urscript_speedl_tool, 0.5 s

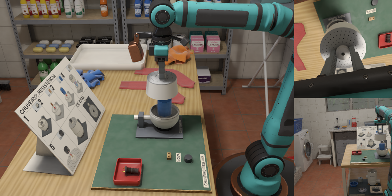R 38 529 1023, 0 100 -1, -7 -1 -100, 31. Camera 805, -2 53 85, 100 3 0

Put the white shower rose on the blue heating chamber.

speedl(in_tool([0.003, -0.005, -0.001, 0.00, 0.00, 0.00]), a=5)
rq_move(255)
